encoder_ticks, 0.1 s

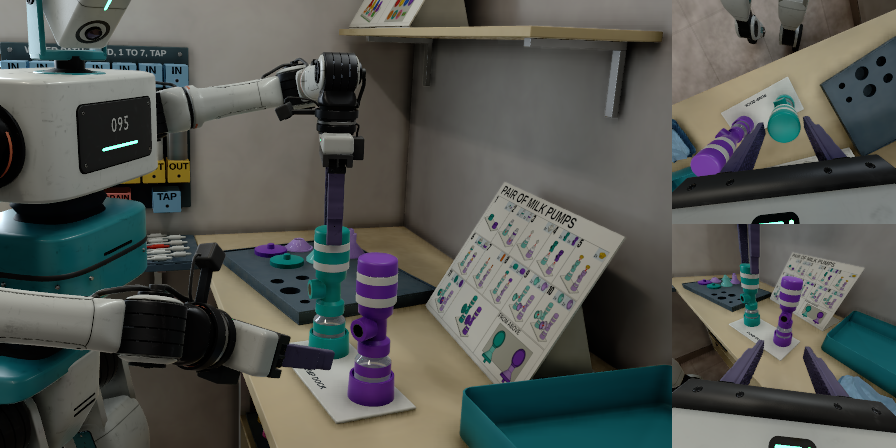R joints 57 72 -75 107 -38 35 -77, 476 -156 149, 31 86 -41, 94 -34 0, 73. L joints 102 39 -87 103 102 -98 -97, 440 158 223, 0 0 -100, -30 95 0, 71. Torso joints 379. Base. Camera 714 -959 529, -23 94 -25, 97 24 3
2698,2870,1194,3269,1610,2444,1169,73,3209,2491,1054,3222,3204,939,942,71,379,0,0,2048

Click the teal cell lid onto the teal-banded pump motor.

2699,2869,1193,3269,1609,2443,1170,73,3209,2491,1054,3222,3204,939,942,73,379,0,0,2048
